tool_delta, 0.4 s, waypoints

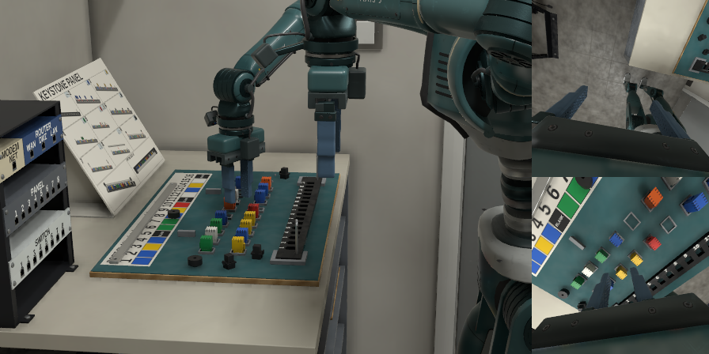R -62 515 1564, 1 100 0, 66 0 75, 35. L 77 306 1084, 0 100 0, 14 0 99, 110. Base. Camera 1487, -1 30 96, 100 2 0

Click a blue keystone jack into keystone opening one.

R539502524500501591500 L500500500 B500500500
